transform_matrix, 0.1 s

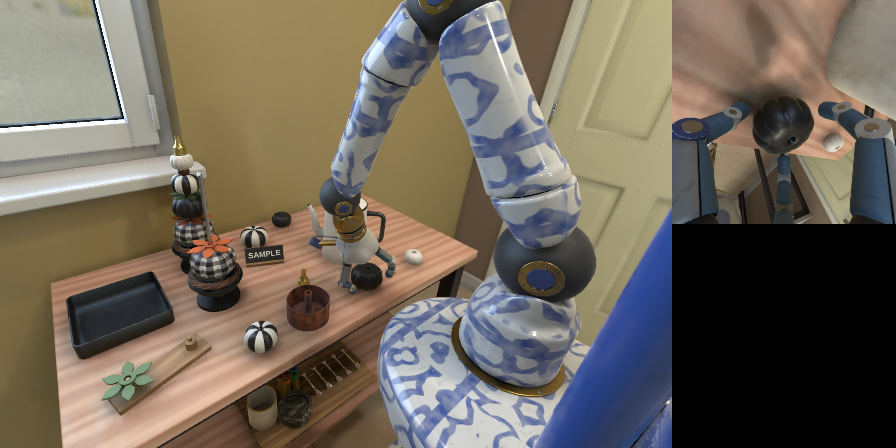R 387 -18 799, 8 -43 -90, 14 -89 43, 87, tips 0 -51 147, 45 26 147, -45 26 147. Base. Camera -49 442 1258, 68 -56 -47, -62 -78 4
matrix: 0.987 0.145 0.076 0.387 0.163 -0.889 -0.428 -0.018 0.005 0.435 -0.901 0.799; gripper: 0.087; thumb: 0.000 -0.051 0.147; index: 0.045 0.026 0.147; middle: -0.045 0.026 0.147
base: 0.000 0.000 0.000

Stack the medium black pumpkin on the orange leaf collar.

matrix: 0.986 0.145 0.078 0.387 0.164 -0.889 -0.428 -0.020 0.007 0.435 -0.901 0.794; gripper: 0.079; thumb: 0.000 -0.047 0.146; index: 0.040 0.023 0.146; middle: -0.040 0.023 0.146
